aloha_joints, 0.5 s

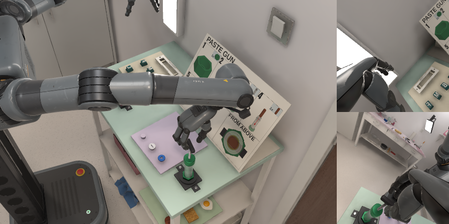R joints 112 57 -144 48 -43 115 -15, 541 -400 216, -5 -2 -100, -100 -8 5, 29, tips 16 23 123, 26 69 125, 6 68 124, -13 40 64. L joints 46 62 -21 123 57 -97 51, 571 219 268, 0 0 -100, -100 0 0, 96, tips 17 13 122, 29 -106 123, 6 -107 125, -18 -107 121. Torso joints 610. Base. Camera 287 -934 1038, 21 61 -76, 95 -32 0
[0.795, 1.077, -0.371, 2.143, 0.994, -1.693, 0.890, 1.00, 0.017, 0.013, 0.122, 0.029, -0.106, 0.123, 0.006, -0.107, 0.125, -0.018, -0.107, 0.121, 1.947, 0.991, -2.510, 0.846, -0.755, 2.010, -0.258, 0.30, 0.016, 0.023, 0.123, 0.026, 0.069, 0.125, 0.006, 0.068, 0.124, -0.013, 0.040, 0.064, 0.610, 0.000, 0.000, 0.000]

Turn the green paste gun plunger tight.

[0.800, 1.076, -0.371, 2.142, 0.996, -1.697, 0.892, 1.00, 0.017, 0.013, 0.122, 0.029, -0.106, 0.123, 0.006, -0.107, 0.125, -0.018, -0.107, 0.121, 2.141, 1.225, -2.292, 1.406, -1.460, 1.746, -0.891, 0.30, 0.016, 0.024, 0.123, 0.026, 0.070, 0.125, 0.006, 0.069, 0.124, -0.013, 0.040, 0.066, 0.609, 0.000, 0.000, 0.000]
